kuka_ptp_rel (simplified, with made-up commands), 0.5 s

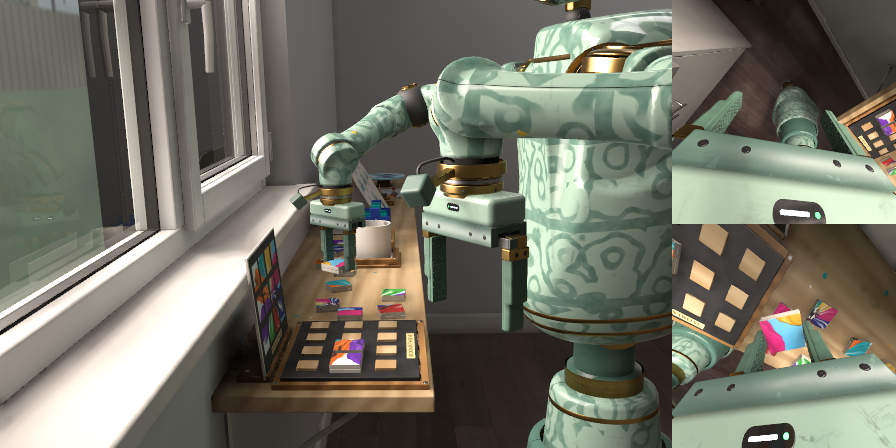R joints 89 43 -103 102 -125 88 -13, 459 -208 122, 0 0 -100, 75 -67 0, 49. L joints 102 107 -95 135 -127 113 -153, 259 436 240, 0 0 -100, 57 -82 0, 110. Torso joints 368. Base. Camera 329 1181 480, 9 -98 -20, -100 -9 -4

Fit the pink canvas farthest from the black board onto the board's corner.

R: PTP_REL {A1 -3.31, A2 -16.64, A3 -3.71, A4 -15.75, A5 3.42, A6 -7.02, A7 -31.60}
R: GRIP(39.5)
L: PTP_REL {A1 0.01, A2 -0.02, A3 0.03, A4 0.07, A5 -0.01, A6 0.05, A7 0.06}
